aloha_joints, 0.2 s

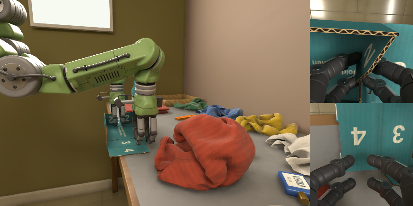R joints 7 15 25 67 140 138 35, 557 -205 43, 0 21 -98, 0 98 21, 15, tips 18 -16 146, 18 15 146, -18 16 146, -18 -16 146. L joints -13 2 34 69 48 -132 -28, 511 96 17, 1 0 -100, -2 100 0, 0, tips 18 7 145, 18 -6 145, -18 -6 146, -18 7 146. Torso joints 768. Base. Camera 428 -741 241, 30 94 -16, 95 -30 0
[-0.231, 0.043, 0.592, 1.202, 0.840, -2.300, -0.481, 0.00, 0.018, 0.007, 0.145, 0.018, -0.006, 0.145, -0.018, -0.006, 0.146, -0.018, 0.007, 0.146, 0.123, 0.263, 0.430, 1.169, 2.447, 2.406, 0.603, 0.12, 0.018, -0.016, 0.146, 0.018, 0.015, 0.146, -0.018, 0.016, 0.146, -0.018, -0.016, 0.146, 0.768, 0.000, 0.000, 0.000]

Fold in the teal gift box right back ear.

[-0.229, 0.050, 0.563, 1.189, 0.821, -2.267, -0.498, 0.00, 0.018, -0.013, 0.134, 0.018, 0.023, 0.127, -0.018, 0.027, 0.126, -0.018, -0.024, 0.127, 0.112, 0.353, 0.362, 1.105, 2.505, 2.319, 0.676, 0.12, 0.018, -0.016, 0.147, 0.018, 0.016, 0.146, -0.018, 0.016, 0.147, -0.018, -0.016, 0.146, 0.767, 0.000, 0.000, 0.000]
